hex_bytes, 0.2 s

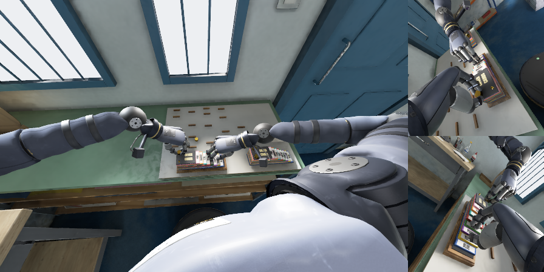R 48 535 260, -34 94 -1, -94 -34 -6, 15, tips 15 32 124, 24 62 125, 6 62 125, -10 40 66, -21 39 59. L -104 493 269, -1 100 0, -99 -1 -12, 9, tips 16 -34 124, 23 -58 125, 5 -57 125, -10 -41 58, -21 -40 53. Base. Head -23 55. Camera 597, 0 82 58, 100 0 0

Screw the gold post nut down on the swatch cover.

800800800800800800CB38008008008008008008008008008008008008008008008057F67FF81A806C6DFFF7F28028078008008008008008007FA7F67F3800800800800800800800800
